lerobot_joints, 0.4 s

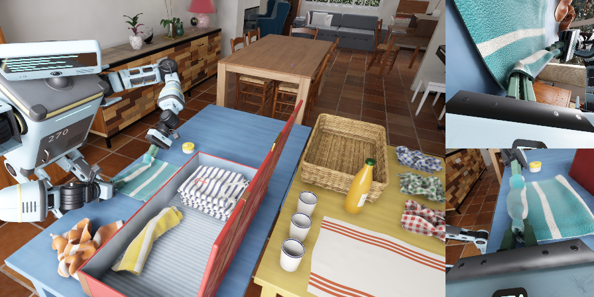R joints 115 56 -101 113 -33 31 -87, 464 -86 28, -1 92 -40, 99 5 9, 16. L joints 142 50 -127 116 149 -26 173, 464 98 31, -1 -80 -60, -38 -55 74, 5. Torso joints 288. Base. Camera 1166 -675 740, -35 77 -54, 90 44 4
{"right_j1.pos": 114.5, "right_j2.pos": 56.3, "right_j3.pos": -101.1, "right_j4.pos": 112.6, "right_j5.pos": -33.2, "right_j6.pos": 31.3, "right_j7.pos": -86.7, "right_grip.pos": 15, "left_j1.pos": 141.5, "left_j2.pos": 50.4, "left_j3.pos": -127.5, "left_j4.pos": 115.7, "left_j5.pos": 149.2, "left_j6.pos": -26.4, "left_j7.pos": 172.9, "left_grip.pos": 5, "t1.pos": 287.5, "forward.pos": 0.0, "left.pos": 0.0, "turn_left.pos": 0.0}

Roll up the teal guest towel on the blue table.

{"right_j1.pos": 115.1, "right_j2.pos": 56.3, "right_j3.pos": -101.5, "right_j4.pos": 112.8, "right_j5.pos": -33.7, "right_j6.pos": 31.2, "right_j7.pos": -85.9, "right_grip.pos": 7, "left_j1.pos": 141.9, "left_j2.pos": 50.2, "left_j3.pos": -127.8, "left_j4.pos": 115.8, "left_j5.pos": 149.1, "left_j6.pos": -26.2, "left_j7.pos": 173.2, "left_grip.pos": 0, "t1.pos": 287.5, "forward.pos": 0.1, "left.pos": -0.1, "turn_left.pos": 0.0}
